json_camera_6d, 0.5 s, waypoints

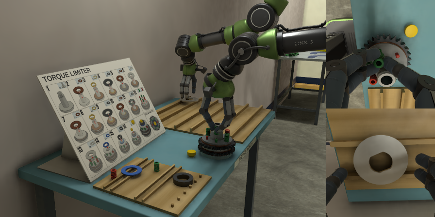R 124 -74 1470, 0 96 27, -45 24 -86, 95, tips 0 -57 145, 12 56 147, -12 56 147. L 152 50 886, 0 96 27, -81 -16 57, 3, tips 0 11 145, 12 -9 146, -12 -8 146. Base. Camera 392, 0 -96 -28
{"right": {"position": [0.124, -0.074, 1.470], "rotation": [0.894, 0.123, -0.431, -0.448, 0.244, -0.860], "gripper": 0.095, "thumb": [0.000, -0.057, 0.145], "index": [0.012, 0.056, 0.147], "middle": [-0.012, 0.056, 0.147]}, "left": {"position": [0.152, 0.050, 0.886], "rotation": [-0.593, 0.221, -0.774, -0.805, -0.163, 0.570], "gripper": 0.003, "thumb": [0.000, 0.011, 0.145], "index": [0.012, -0.009, 0.146], "middle": [-0.012, -0.008, 0.146]}, "base": [0.000, 0.000, 0.000]}

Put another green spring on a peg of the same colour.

{"right": {"position": [0.123, -0.074, 1.470], "rotation": [0.898, 0.129, -0.420, -0.439, 0.250, -0.863], "gripper": 0.095, "thumb": [0.000, -0.057, 0.145], "index": [0.012, 0.056, 0.147], "middle": [-0.012, 0.056, 0.147]}, "left": {"position": [0.152, 0.067, 0.890], "rotation": [-0.593, 0.221, -0.774, -0.805, -0.163, 0.570], "gripper": 0.000, "thumb": [0.000, 0.005, 0.143], "index": [0.012, -0.002, 0.143], "middle": [-0.012, -0.002, 0.143]}, "base": [0.000, 0.000, 0.000]}
